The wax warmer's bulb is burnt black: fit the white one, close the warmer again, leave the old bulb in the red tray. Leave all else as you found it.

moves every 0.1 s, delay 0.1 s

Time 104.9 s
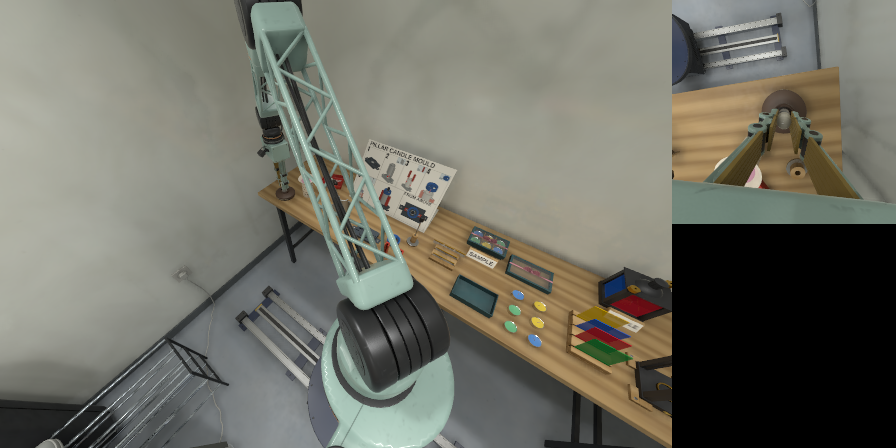C549 R433682478500600500445500583024e467514403

R499500500500520500500
R500500500500518500500
R500500500500511500500
hold
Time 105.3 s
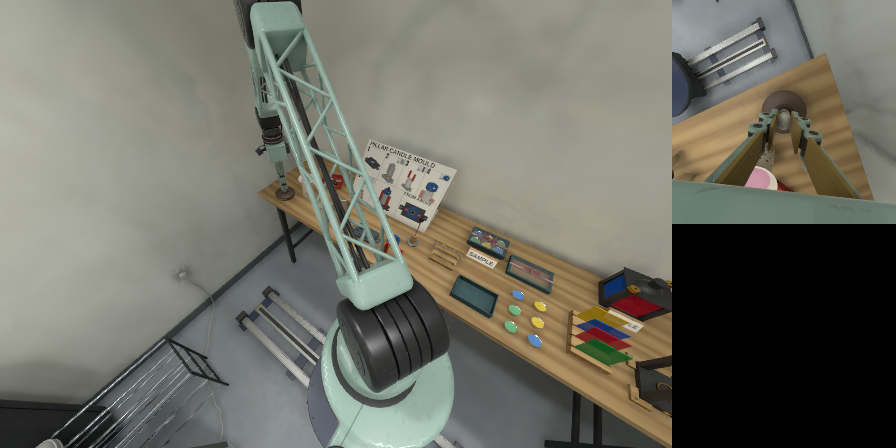C549 R433683478500600500467500594024e467513403

hold
R500500500500501500518
hold
hold
hold
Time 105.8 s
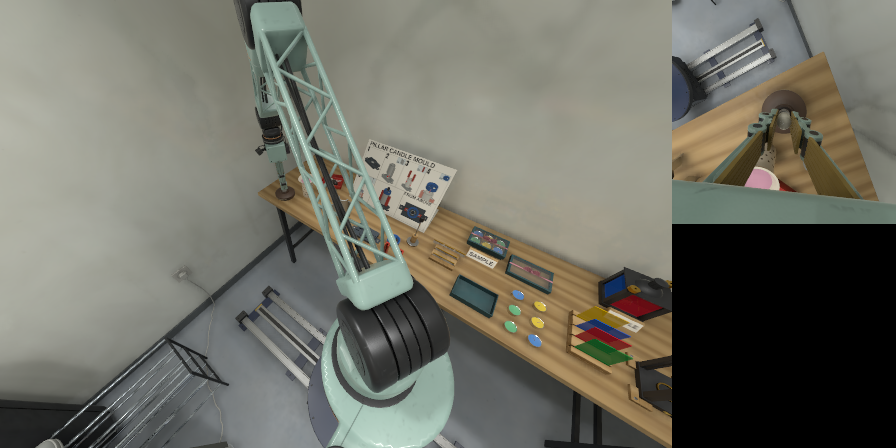C549 R433683478500600500469500595030e467514403

hold
hold
R500499500
R500489500
R500475500500499500500
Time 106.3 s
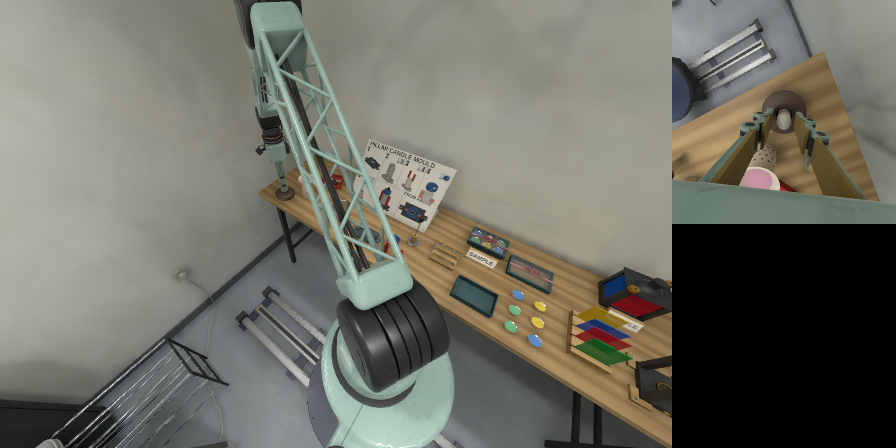C549 R433682478500600500469500595042e467514403

R503465498502493498500
R508465495504485496540
R510473493507471491540
R512484492509457487540
